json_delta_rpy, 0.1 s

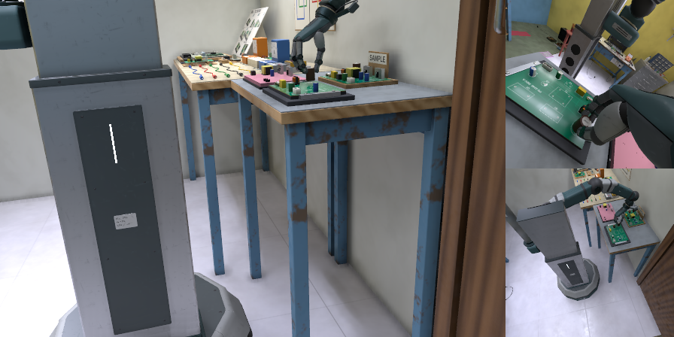R 103 -530 862, -12 1 -99, 4 100 0, 17, tips 15 30 125, 24 63 126, 7 62 125. Base. Camera -1087 -74 993, 93 -21 -31, -24 -97 -6

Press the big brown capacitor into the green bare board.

{"arm": {"position": {"x": 0.3, "y": 0.5, "z": -0.2}, "rotation": {"roll": -0.1, "pitch": -0.6, "yaw": 0.4}, "grip": 0.02}}
